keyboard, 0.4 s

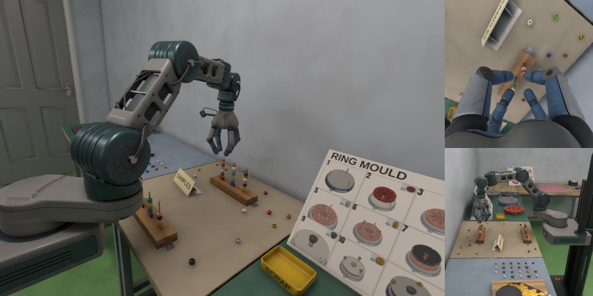R 21 274 819, -1 100 -1, 90 1 44, 37, tips 0 -28 158, 28 0 158, 0 28 158, -28 0 158. Base. Camera 442, 2 31 95, 100 -7 0

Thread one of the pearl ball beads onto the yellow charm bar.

> d41 f42 w50 e17
